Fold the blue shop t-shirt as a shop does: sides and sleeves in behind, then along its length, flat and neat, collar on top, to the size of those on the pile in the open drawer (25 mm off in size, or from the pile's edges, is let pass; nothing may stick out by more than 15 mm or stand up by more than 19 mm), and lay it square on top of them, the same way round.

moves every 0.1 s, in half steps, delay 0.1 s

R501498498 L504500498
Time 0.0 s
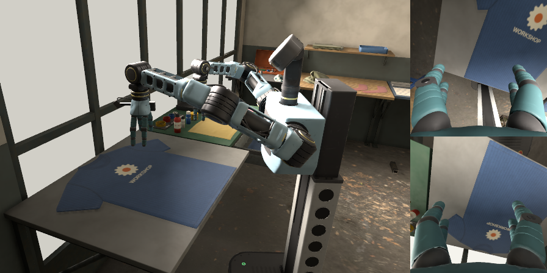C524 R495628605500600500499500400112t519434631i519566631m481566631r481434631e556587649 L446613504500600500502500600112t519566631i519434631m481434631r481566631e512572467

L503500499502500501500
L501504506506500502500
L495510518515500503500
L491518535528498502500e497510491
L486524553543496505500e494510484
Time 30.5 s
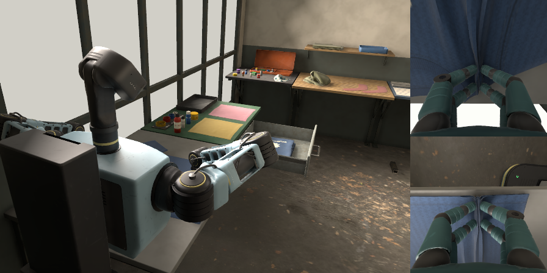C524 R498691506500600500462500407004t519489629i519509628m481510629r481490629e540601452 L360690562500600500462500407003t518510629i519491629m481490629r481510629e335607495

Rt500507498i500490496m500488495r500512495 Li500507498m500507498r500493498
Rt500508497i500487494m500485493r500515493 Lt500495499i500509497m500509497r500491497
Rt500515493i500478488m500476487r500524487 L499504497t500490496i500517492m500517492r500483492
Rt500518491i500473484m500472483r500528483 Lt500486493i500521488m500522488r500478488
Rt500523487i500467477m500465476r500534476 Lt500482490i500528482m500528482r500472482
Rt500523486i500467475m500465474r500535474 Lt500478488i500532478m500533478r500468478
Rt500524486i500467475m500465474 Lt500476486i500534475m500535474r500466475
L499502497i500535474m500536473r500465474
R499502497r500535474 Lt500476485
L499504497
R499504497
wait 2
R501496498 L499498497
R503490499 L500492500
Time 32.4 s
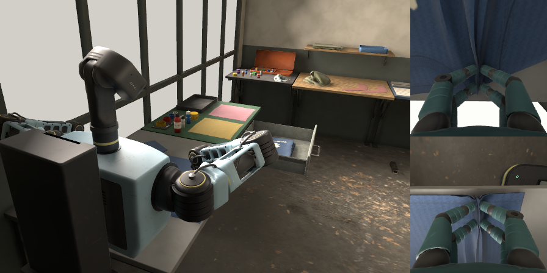C524 R498688507501600501462501407002t518490629i519508628m481509629r481491629e540599452 L360688563501600501462501407002t518509629i519492629m481491629r481509629e334607495

R506472509504500498500 L506472509
R507472512 L505470511503500499500
R507470512504500498500 L505468513504500498500
R507468514 L507468514506500499500
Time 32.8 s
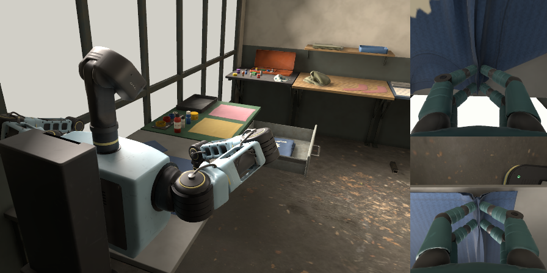C524 R499684509502600502463503407002t518490629i519508628m481509629r481491629e540597451 L361684565501600502462503407002t518509629i519492629m481491629r481509629e334607494

R509466516506500499500m500465474 L508466517
R510466517 L508466517506500499500
R511466519506500499500 L509462518
R511464519 L510462521506500499500
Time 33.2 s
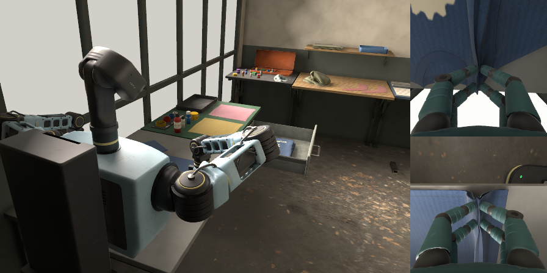C524 R500678512502600505463505407002t518490629i519508628m481509629r481491629e541595451 L362678568502600505462505407002t518509629i519491629m481491629r481509629e334606495

R510462521504500498500 L512460522506500499500
R512460522505500496500 L510460524506500499500
R512460525507500497500 L510458524505500496500
R512458525507500497500 L510458524505500496500
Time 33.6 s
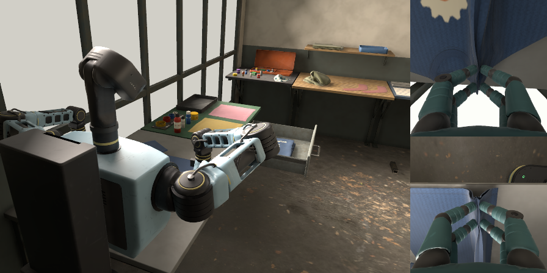C524 R502672516504600507463508408002t518490629i519508628m481509629r481491629e540593451 L364672572503600507463508408002t518509629i519491629m481491629r481508629e336605497

R511458527 L512458525507500497500
R511458527506500499500 L513456528
R513458528506500499500 L513456528506500499500
R514456529507500497500 L513456528506500499500
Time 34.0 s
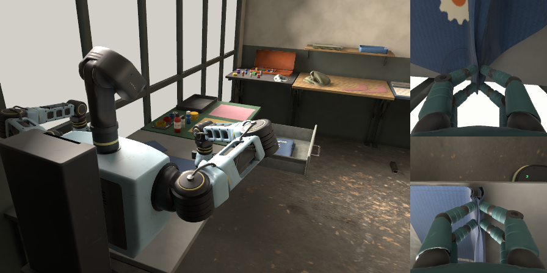C524 R504666520504599510463511408002t518490629i519508628m481509629r481491629e539591451 L365666577504599510463511408002t518509629i519491629m481491629r481508629e338603499

R514456529507500497500 L514456529507500497500
R513456528507500497500 L514456529507500497500
R513458528507502497500 L514456529506500499500
R513458528 L513456528506500499500
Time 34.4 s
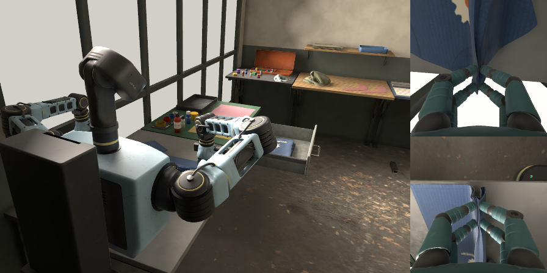C524 R506659525506599513463514408002t518490629i519508628m481509629r481491629e538589452 L368659582506599513463514408002t518509629i519491629m481491629r481508629e340601502

R514456529507500497500 L514456529506500499500
R514456529 L514456529507500497500
R514458529507500497500 L511456529507500497500
R514460529 L513456528i500535473
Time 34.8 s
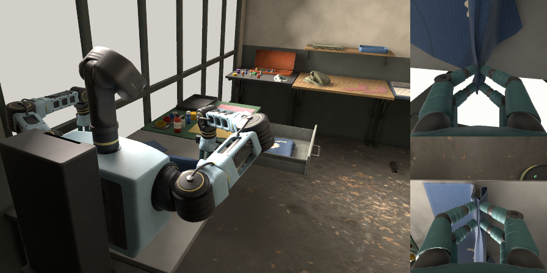C524 R508653531507599515463517409002t518490629i519508628m481509629r481490629e536587453 L370653587507599516463517409002t518509629i519491629m481491629r481508629e343598504

R513460528507500497500 L513460528506500499500
R513460528 L514460526506500499500
R512462525506500499500 L514462526506500499500
R512464525506500499500 L512462525506500499500
